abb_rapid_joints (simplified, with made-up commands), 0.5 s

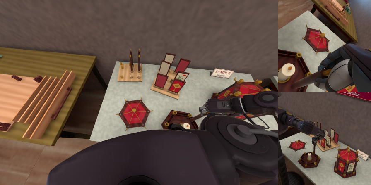R joints 63 127 -102 127 131 -46 -94, 166 -361 236, 1 0 -100, 45 89 1, 12, tips 12 24 104, 20 49 105, 5 48 106, -8 36 47, -18 35 43. Torso joints 751. Base. Camera 112 -17 693, 46 -10 -88, -21 -98 0
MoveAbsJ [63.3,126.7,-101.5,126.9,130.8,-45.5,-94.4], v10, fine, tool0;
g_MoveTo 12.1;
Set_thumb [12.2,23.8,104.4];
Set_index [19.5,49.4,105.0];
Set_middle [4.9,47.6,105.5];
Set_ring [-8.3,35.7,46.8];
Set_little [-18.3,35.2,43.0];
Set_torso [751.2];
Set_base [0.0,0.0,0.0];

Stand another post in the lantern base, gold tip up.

MoveAbsJ [67.7,133.2,-108.8,116.1,133.0,-59.8,-114.5], v200, fine, tool0;
g_MoveTo 0.0;
Set_thumb [11.8,36.2,101.2];
Set_index [18.7,44.7,103.4];
Set_middle [4.5,40.7,102.6];
Set_ring [-8.5,35.1,47.3];
Set_little [-17.6,34.5,42.8];
Set_base [-0.1,-0.2,0.0];
